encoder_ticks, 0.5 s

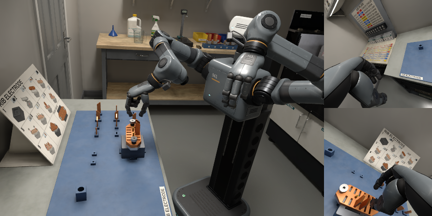R joints 110 38 -90 97 76 -91 111, 610 20 190, 4 -1 -100, 86 -51 4, 12, tips 17 26 124, 25 66 125, 6 44 75, -13 40 66. L joints 139 106 -100 121 92 -97 64, 473 356 375, -1 0 -100, -88 -47 1, 35, tips 17 -21 124, 26 -72 125, 6 -72 124, -13 -40 67. Torso joints 584. Base. Camera 991 779 650, -49 -74 -45, -85 51 9
3303,2483,1029,3155,2915,1010,3314,12,17,26,124,25,66,125,6,44,75,-13,40,66,3629,3252,912,3421,3100,941,2778,35,17,-21,124,26,-72,125,6,-72,124,-13,-40,67,584,0,0,2048

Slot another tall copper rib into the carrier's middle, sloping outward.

3222,2742,1030,3326,2863,1281,2936,12,17,26,124,25,66,125,6,43,74,-13,40,66,3630,3249,913,3417,3101,939,2777,35,17,-21,123,26,-72,125,6,-72,124,-13,-40,67,582,0,0,2048
